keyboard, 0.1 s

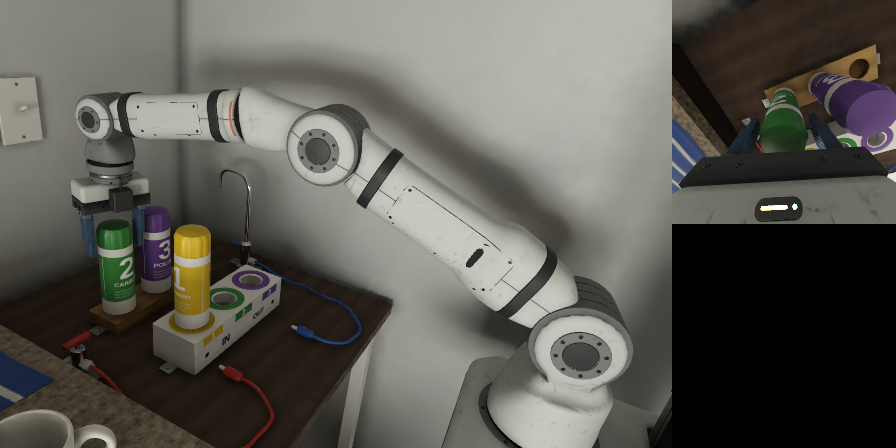R -340 403 728, -1 100 0, 68 1 73, 71. Base. Camera 562, 5 40 92, 99 -13 0

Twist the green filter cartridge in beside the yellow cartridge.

> x40
